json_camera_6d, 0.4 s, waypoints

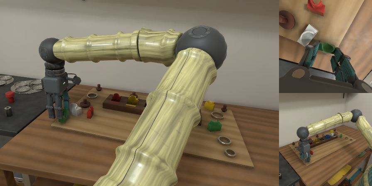R -308 68 770, -7 91 42, -10 41 -91, 47. Base. Camera 461, 7 -90 -42
{"arm": {"position": [-0.308, 0.068, 0.770], "rotation": [0.992, 0.108, -0.062, -0.101, 0.407, -0.908], "gripper": 0.047}, "base": [0.000, 0.000, 0.000]}

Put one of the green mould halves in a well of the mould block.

{"arm": {"position": [-0.264, 0.019, 0.765], "rotation": [0.969, 0.164, -0.185, -0.236, 0.390, -0.890], "gripper": 0.041}, "base": [0.000, 0.000, 0.000]}
